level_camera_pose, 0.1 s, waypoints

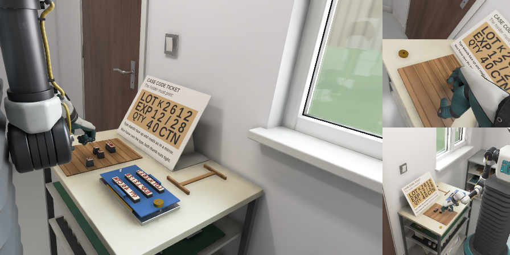R -350 412 838, 0 100 0, 34 0 94, 26, tips 16 18 106, 16 75 108, 6 43 74, -10 40 66, -22 39 59. Base. Camera 458, 4 33 94, 99 -11 0
R412603460500600500534500594026t500500500i500500500m500500500r500500500l500500500 B500500500

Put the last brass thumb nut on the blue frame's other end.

R397604472500600500537500593026l501500499
